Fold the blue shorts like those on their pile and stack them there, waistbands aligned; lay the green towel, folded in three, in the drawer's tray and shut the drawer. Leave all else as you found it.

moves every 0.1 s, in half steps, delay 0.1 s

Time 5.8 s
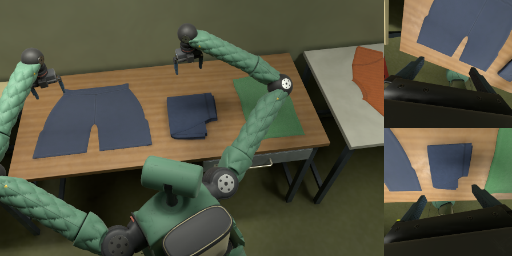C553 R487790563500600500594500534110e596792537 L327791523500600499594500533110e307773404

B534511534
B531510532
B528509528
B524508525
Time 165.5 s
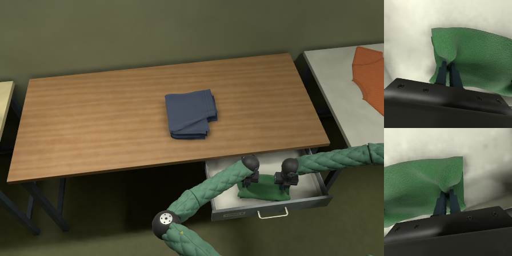C553 R611906460500600500600500491009e722794437 L563906464500600500600500491009e469834382

R503500498 L502500499
R502500499 L502500499
R502500499 L501500497
R502502499 L501500497
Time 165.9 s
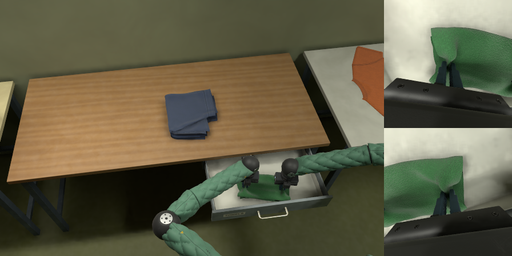C553 R611907460500600500600500491009e722794437 L563907465500600500600500491009e469834382

L502500499
R503500498 L502500499
R503500498 L502500499
hold
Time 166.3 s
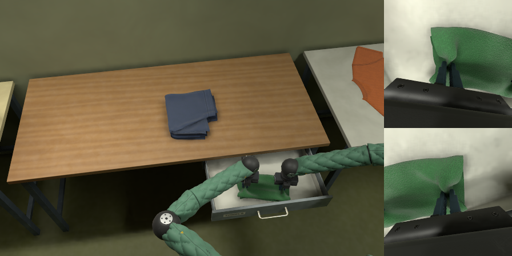C553 R611907460500600500600500491009e722795438 L563907465500600500600500491009e469835382

R502500499
R502500499
L501500497
hold
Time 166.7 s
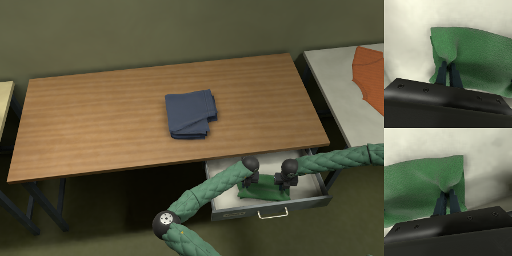C553 R611908460500600500600500491009e722795438 L563907465500600500600500491009e470835382

hold
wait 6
R502500499
L500500500
R503500498
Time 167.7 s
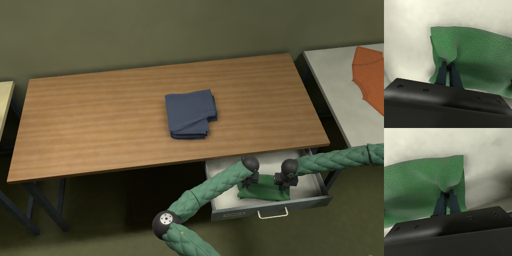C553 R611908460500600500600500491009e722795438 L563908464500600500600500491009e469835382

R503500498 L502500499
hold
R502500499 L501500497
R502500499
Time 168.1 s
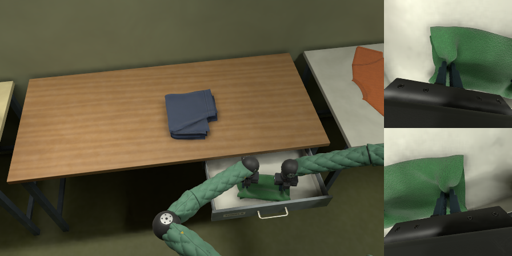C553 R611909460500600500600500491009e722796438 L563908465500600500600500491009e470835382

L502502499
R503500498 L502500499
hold
R502502499 L499500498
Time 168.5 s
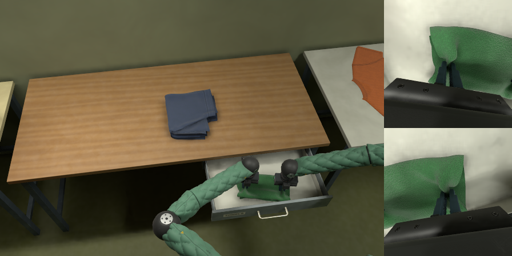C553 R611909460500600500600500491009e722796438 L563908465500600500600500491009e470835382

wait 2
L502500499
hold
R503500498
hold
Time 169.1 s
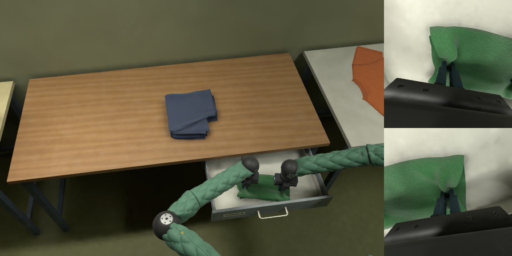C553 R611909460500600500600500491009e722796438 L563909465500600500600500491009e470835382

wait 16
R502500499500498500500 L501500497500500500500
hold
R502500503500496500500 L499500498500498500500
R503500505500496500500 L499500498500496500500
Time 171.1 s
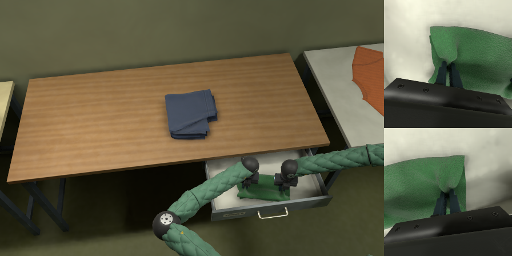C553 R611910461500600500600500492009e722796438 L563909464500600500600500491009e469836382

R504502510500494500500 L499502498500494500500
R503502512500492500500 L500502500500492500500
R503502517500490500500 L500500500500490500500
R504502521500488500500 L500500500498488501500
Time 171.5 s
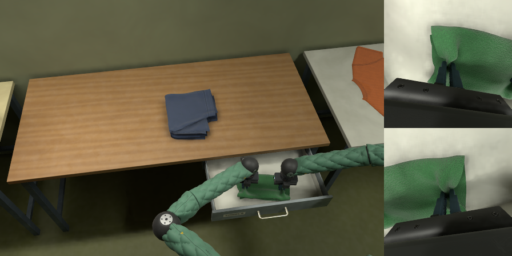C553 R611910462500600500600500496009e722797438 L563909465500600500600500496009e469836381

R503502524500488500500 L500500500498488501500
R502502522500486500500 L500502500500486500500
R502502522500486500500 L500500500501486502500
R502502522502488499500 L500500500501486502500
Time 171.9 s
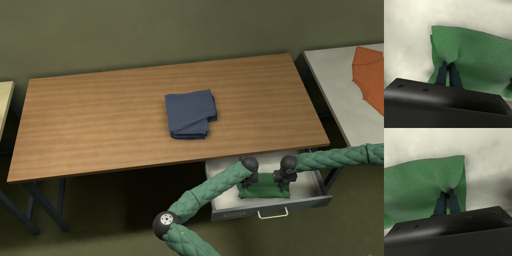C553 R611910467500600500600500505009e722799439 L563909465500600500600500504009e470836382

R501502521502488499500 L500500500500488500500
R500502519500490500500 L500500500500490500500
R501502513500492500500 L500500500500492500500
R502502511502492499500 L500502500501492502500
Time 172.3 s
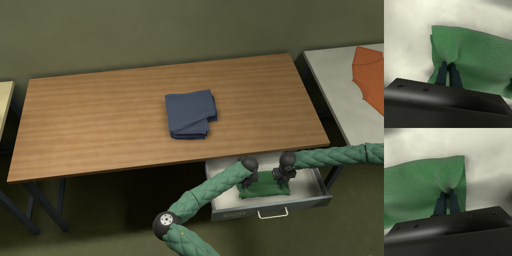C553 R611910471500600500599500512009e721801439 L563909465501600500599500511009e470836382

hold
L500500500
hold
hold
hold
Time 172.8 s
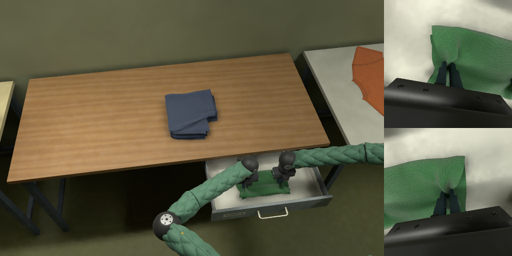C553 R611910472500600500599500516009e721801439 L563909465500600500599500515008e470837382

R506502501500500500510 L499500498500498500510
R508500502500500500513 L496500498500498500513
R510500501 L494500499
R509500499500500500507 L493498500500500500507
R512502500 L492498498
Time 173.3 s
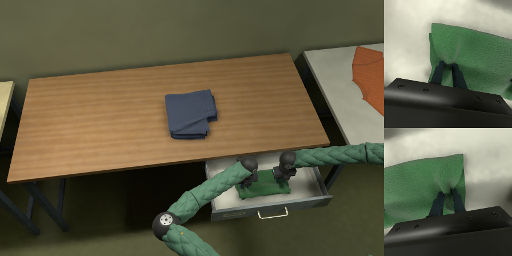C553 R612910473500600500599500516022e722801439 L562909465500600500599500516022e469837381

R512500500500500500507 L492498498501500502508
R512500500 L492498498
R510500501500500500506 L492498498500500500506
R510500501 L492498498
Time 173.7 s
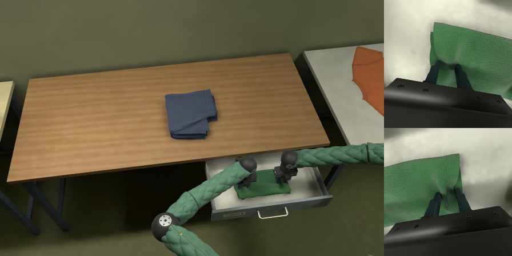C553 R613910473500600500599500516036e723801439 L561909465500600500599500515036e468837380

R509500499500500500505 L493498497500500500505
R509500499 L493498497
R509500499 L496496498
R506496499 L497492499
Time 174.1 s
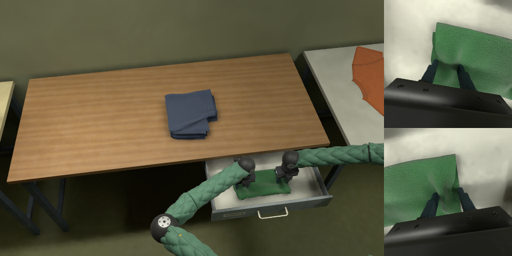C553 R614910473500600499599500516047e725801439 L559909465500600500599500515047e467837379

R504490500 L499488498
R503480498502500499500 L499478498
R503466498 L502464499
R502446499e498480497 L502444499
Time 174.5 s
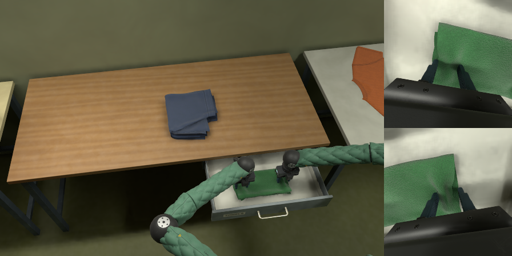C553 R615908473500600500599500516047e726801438 L558908464500600500599500515047e467836379

R502430499e499472494 L503430498
R503418493e504468491 L503418493
R503410489e507468489 L504410488
R500406486e509466487 L505406485
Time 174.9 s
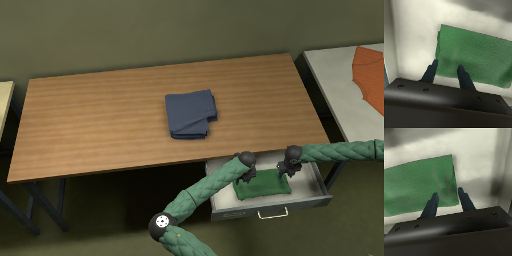C553 R615898473500600500599500516047e727793436 L559897464500600500599500515047e466830378

R500410481e504468488 L507410484
R497416480e501470490 L511416484
R494424480e496470490 L513424483
R496440482 L511438484
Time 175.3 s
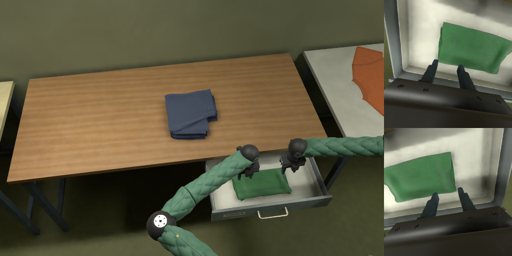C553 R615877470500600500599500516047e730784432 L560876461500600500599500515047e466823377

R498456485 L508456486
R499476491 L506474491
hold
R503498498
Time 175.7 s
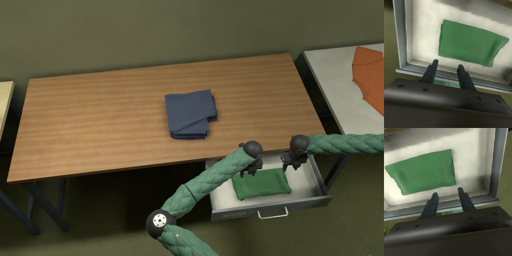C553 R614868467500600500599500516047e731779430 L561867459500600500599500515047e466819377

hold
hold
hold
R503498498 L504498500
R504500500
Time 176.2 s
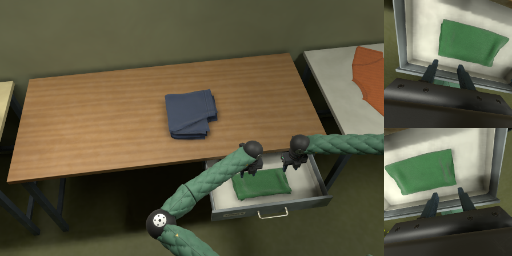C553 R614868467500600500599500516047e731779430 L561867459500600500599500515047e466819377

hold
hold
hold
R511488495 L513496483504500500500
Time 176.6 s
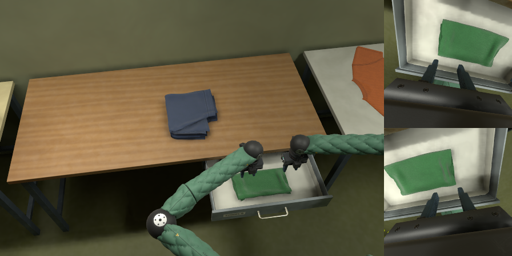C553 R614868467500600500599500516047e731779430 L562867459500600500599500515047e466819377

R523482495 L522496467508500502500
R532476494 L528498459511500503500e498496497
R535476495 L532498457511500503500
R535474495 L532500454511500503500
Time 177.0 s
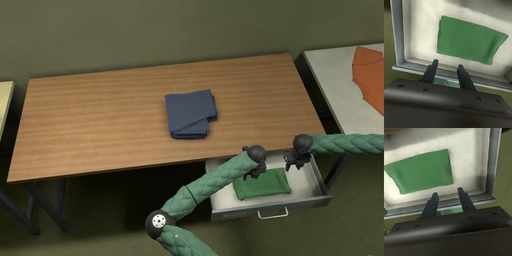C553 R618866466500600500599500516047e735778428 L565867454499600505599500515047e465818375

R536476494500502500540 L533500455510500501500
R539476494500502500540e528498487 L533502455513502501500
R545474496500502500540e531498485 L535504454513502501500
R546474495500500500535e531500485 L537506453515500502500
